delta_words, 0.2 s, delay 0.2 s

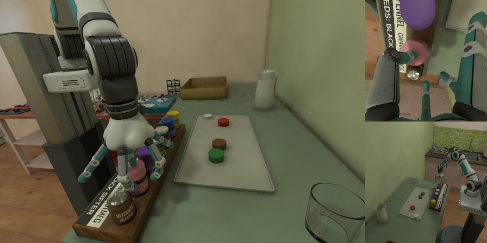R -130 258 317, -2 100 3, 53 4 -84, 70, tips 0 -44 147, 110 -36 132, 24 34 147, -25 34 147, -113 -37 129. Base. Camera 390, -4 40 92, 100 9 0

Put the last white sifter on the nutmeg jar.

R right 7 up 24 away 15 tipnear 2 tipright 1 close 5t500503500i504499496m500498500r501498500l500500500 B500500500
